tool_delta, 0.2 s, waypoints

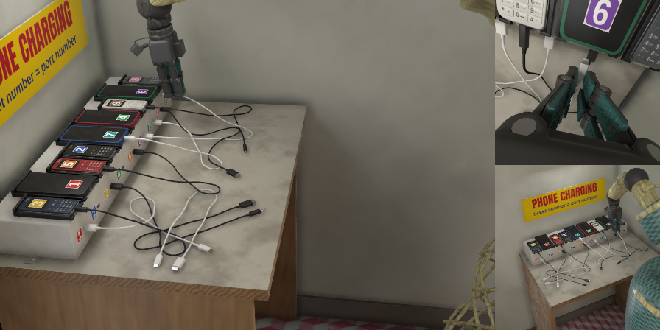R -221 694 1526, 11 99 -1, 17 -1 99, 11. Base. Camera 802, -2 52 85, 100 4 0

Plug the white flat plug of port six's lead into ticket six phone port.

R503499499500501500489 B500500500
